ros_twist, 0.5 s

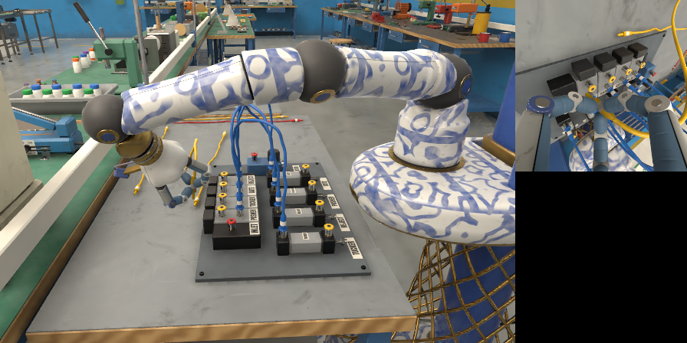R 574 61 938, -40 -51 -76, -43 -63 65, 10, tips 0 -14 131, 12 5 132, -11 6 132. Base. Camera 479 742 1309, -5 -89 -45, -100 6 -1

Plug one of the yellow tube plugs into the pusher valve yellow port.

twist: {linear: {x: -0.090, y: -0.043, z: -0.034}, angular: {x: -0.23, y: 0.19, z: -0.13}}
gripper: {position: 0.000}
thumb: {thumb_x: 0.000, thumb_y: 0.000, thumb_z: 0.000}
index: {index_x: 0.000, index_y: 0.002, index_z: -0.002}
middle: {middle_x: 0.000, middle_y: 0.000, middle_z: 0.000}
cmd_vel: {linear: {x: 0.000, y: 0.000}, angular: {z: 0.000}}
